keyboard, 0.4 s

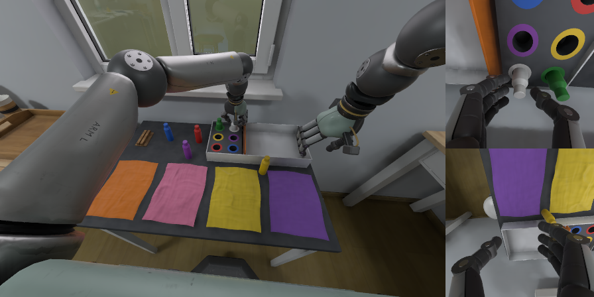R 281 340 311, 1 98 17, -100 0 9, 62, tips 0 -41 145, 23 39 146, 0 39 146, -23 39 146. L 56 463 597, 4 94 35, -100 1 9, 36, tips 0 27 145, 23 -25 146, 0 -26 147, -23 -26 147. Base. Head 5 48. Camera 571, 0 75 67, 100 0 0

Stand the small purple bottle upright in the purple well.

L> a9 r29 s15 z2 index 0 -2 0 middle 0 -1 0 ring 0 -1 0
